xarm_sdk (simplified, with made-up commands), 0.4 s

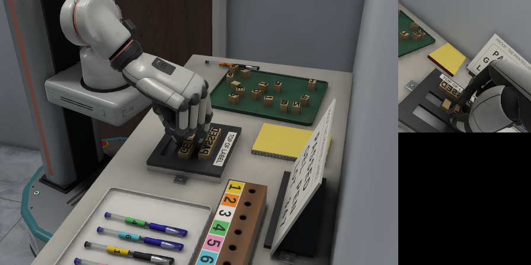R 569 -320 50, 12 3 -99, 95 30 13, 3, tips 30 46 177, 29 84 178, 7 57 90, -14 54 83, -30 54 78. Camera 1029 -981 598, -46 70 -55, 84 54 -2
arm.set_servo_cartesian([569.4, -320.5, 49.8, 172.8, 0.6, 107.5])
arm.set_gripper_position(17)
arm.move_thumb(29.8, 46.3, 177.2)
arm.move_index(29.3, 83.6, 177.9)
arm.move_middle(7.3, 57.0, 90.5)
arm.move_ring(-14.1, 53.6, 83.4)
arm.move_little(-30.3, 53.5, 77.7)

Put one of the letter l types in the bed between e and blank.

arm.set_servo_cartesian([570.2, -320.2, 48.9, 172.4, 0.4, 107.5])
arm.set_gripper_position(30)
arm.move_thumb(31.8, 39.3, 177.2)
arm.move_index(29.3, 85.6, 177.9)
arm.move_middle(7.4, 57.1, 90.4)
arm.move_ring(-14.4, 53.6, 83.3)
arm.move_little(-29.6, 53.6, 77.7)
